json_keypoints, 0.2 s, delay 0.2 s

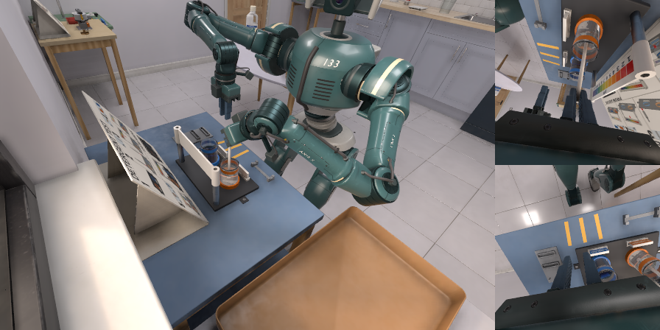R 336 -173 146, 0 0 -100, 9 100 0, 22. L 455 -3 190, -6 -71 -70, 100 -8 -1, 7. Base. Camera 818 429 599, -53 -52 -67, -74 67 7
{"right": {"points": [335.9, -173.1, 265.7, 333.7, -194.6, 145.7, 337.6, -152.3, 145.6]}, "left": {"points": [462.3, 82.5, 273.8, 468.0, -3.9, 189.7, 441.3, -1.7, 189.8]}, "base": [0.0, 0.0, 0.000]}

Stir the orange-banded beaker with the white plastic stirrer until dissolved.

{"right": {"points": [335.7, -173.1, 265.4, 333.5, -194.7, 145.5, 337.4, -152.4, 145.3]}, "left": {"points": [462.3, 82.4, 269.0, 464.6, -3.7, 184.8, 444.7, -2.0, 184.9]}, "base": [-0.2, 0.1, 0.000]}
